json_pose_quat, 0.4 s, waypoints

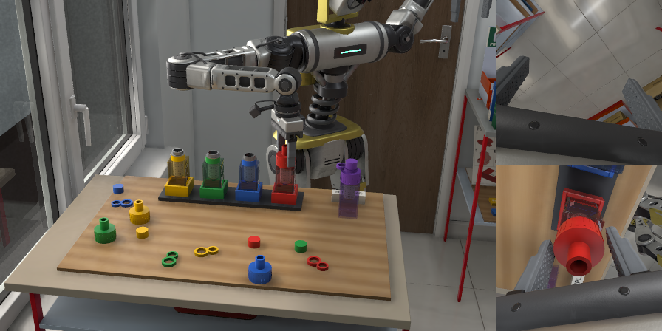R 290 -327 145, 0 0 -100, -98 18 0, 60. L 277 294 455, 0 0 -100, 0 100 0, 110. Base. Camera 1627 -1169 847, -80 43 -42, 48 88 0
{"right": {"position": [0.290, -0.327, 0.145], "rotation": [0.002, -0.639, 0.769, -0.001], "gripper": 0.060}, "left": {"position": [0.277, 0.294, 0.455], "rotation": [0.000, 0.000, 1.000, 0.000], "gripper": 0.110}, "base": [0.000, 0.000, 0.000]}

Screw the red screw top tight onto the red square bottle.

{"right": {"rotation": [-0.001, -0.924, 0.383, -0.003]}}
